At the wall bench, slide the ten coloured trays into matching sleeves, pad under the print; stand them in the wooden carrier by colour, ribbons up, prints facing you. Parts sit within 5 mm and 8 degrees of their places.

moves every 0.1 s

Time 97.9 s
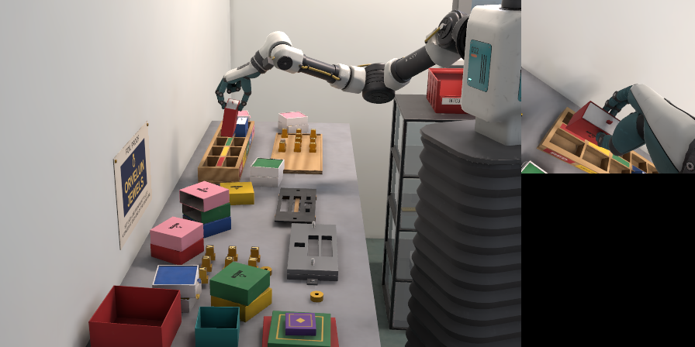C520 R480625754483598508402483508031t515524624i524570625m506570625r490542556l478542551e588608750

hold
hold
hold
hold
hold
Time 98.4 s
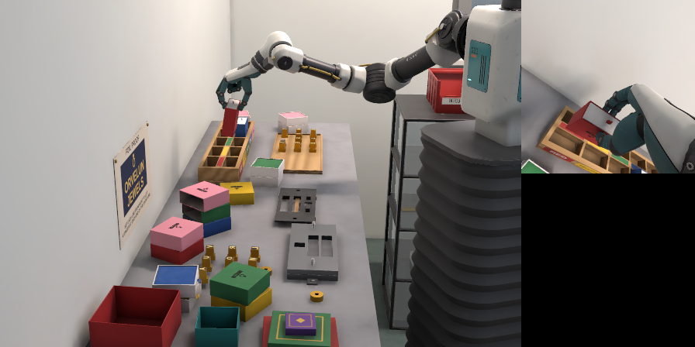C520 R480626754484598509402483508031t515524624i524570625m506570625r490542556l478542551e588608750

hold
hold
hold
hold
R501499499
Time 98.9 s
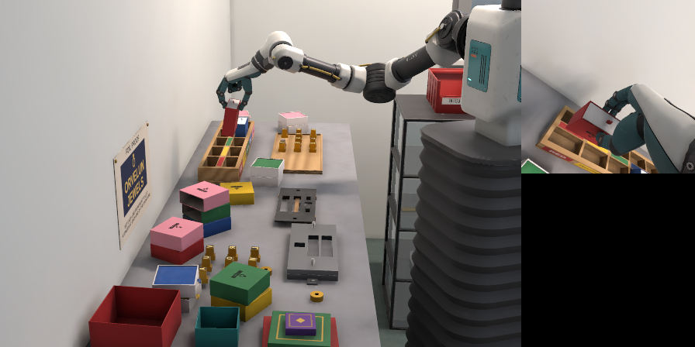C520 R480625754484598509402483508031t515524624i524570625m506570625r490542556l478542551e588608750

R501503500
R501508500
R502511499
R502512498
R501512499
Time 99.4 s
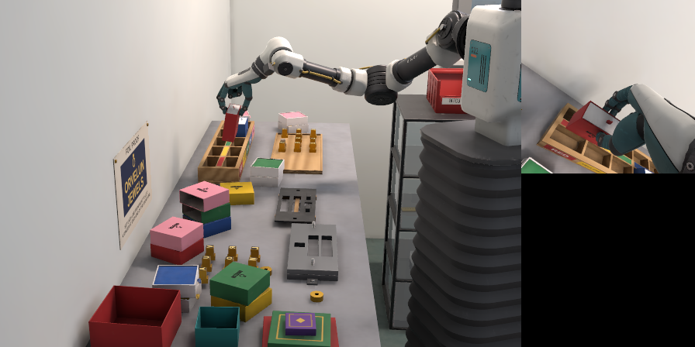C520 R480630754484598509402483508031t515524624i524570625m506570625r490542556l478542551e589610749

R501511499
R501511499
R501511499
R501511499
R502511499500500501500
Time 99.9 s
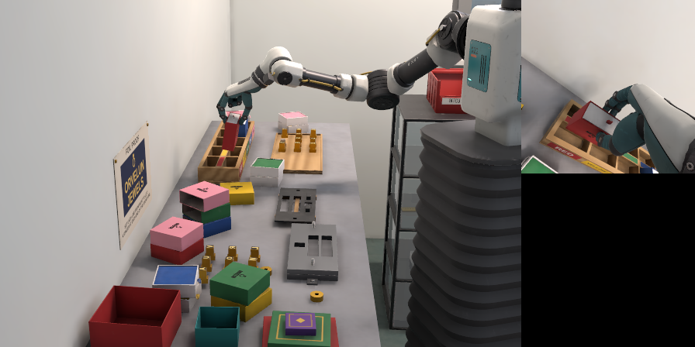C520 R480637754484598509402483508031t515524624i524570625m506570625r490542556l478542551e590613747

R502512499
R501512499
R501511499
R501511499
R501510499
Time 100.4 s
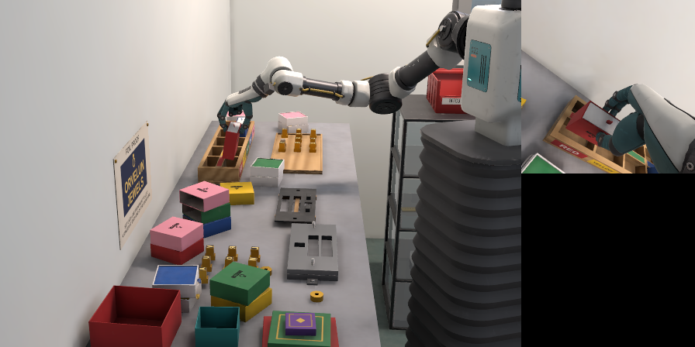C520 R480644754483598509402482508031t515524624i524570625m506570625r490542556l478542551e592616746

R501509499
R501507500
R501506499
R502503498
R503500497
